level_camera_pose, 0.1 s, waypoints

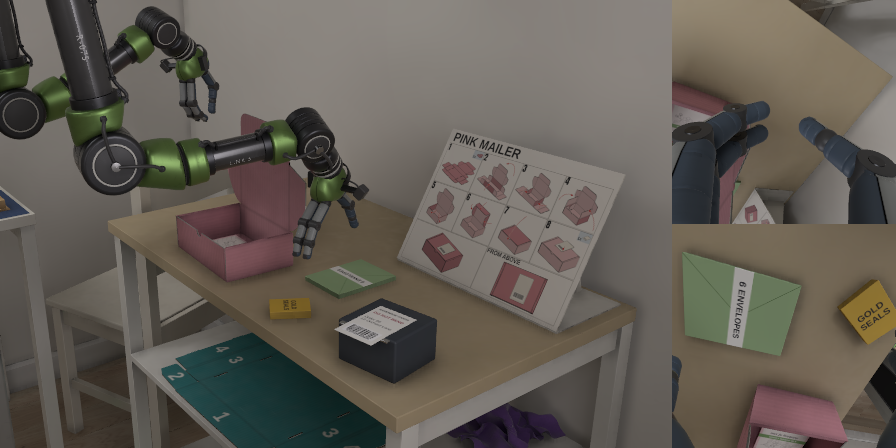R -12 578 1468, -1 100 0, -53 -1 -85, 126, tips 0 -94 133, 12 92 134, -12 92 134. L -302 419 1884, 20 97 14, 48 -22 85, 25, tips 0 22 145, 12 -20 147, -12 -21 147. Base. Camera 1481, 0 35 94, 100 0 0
R497645617499600500447499415126t500500500i500500500m500500500 L424605721520597514548478585025t500500500i500500500m500500500 B500500500

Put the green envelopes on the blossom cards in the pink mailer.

R506649629501600500428500430126i500501499m500501499 L424605721520597513548478585026
